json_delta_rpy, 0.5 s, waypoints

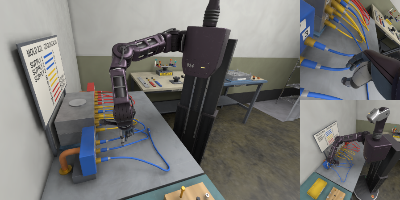R 458 -165 104, 16 11 -98, -81 -55 -20, 26, tips 12 20 104, 20 59 105, 5 59 105, -8 34 55, -18 33 50. Base. Camera 821 199 572, -75 -49 -44, -57 82 7

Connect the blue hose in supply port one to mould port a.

{"arm": {"position": {"x": -118.2, "y": 9.9, "z": -0.9}, "rotation": {"roll": -5.7, "pitch": 4.9, "yaw": -45.1}, "grip": 0.34, "thumb": {"thumb_x": 0.0, "thumb_y": 0.1, "thumb_z": 0.0}, "index": {"index_x": 0.0, "index_y": -0.1, "index_z": 0.0}, "middle": {"middle_x": -0.3, "middle_y": 0.5, "middle_z": -0.2}, "ring": {"ring_x": 0.0, "ring_y": -1.0, "ring_z": 0.7}, "little": {"little_x": 0.7, "little_y": 0.2, "little_z": 0.2}}, "base": {"forward": 0.4, "left": 0.2, "turn_left": 0.0}}
